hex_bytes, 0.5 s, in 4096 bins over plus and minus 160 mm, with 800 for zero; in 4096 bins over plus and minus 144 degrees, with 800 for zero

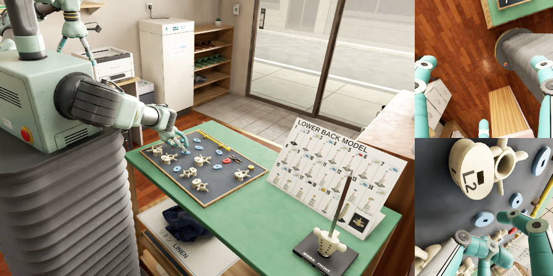R -95 746 1200, 63 77 -4, 77 -63 -4, 43, tips 0 28 102, 26 15 146, -26 15 147. L -512 324 1199, 0 100 0, 82 0 -57, 142, tips 0 82 147, 71 -41 147, -71 -41 147. Base. Camera 778, 2 49 87, 100 -3 0

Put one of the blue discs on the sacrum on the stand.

7FC7C7845800800800B23800800800800800800800800800800800800800800800000800800800800800800800800800800800800
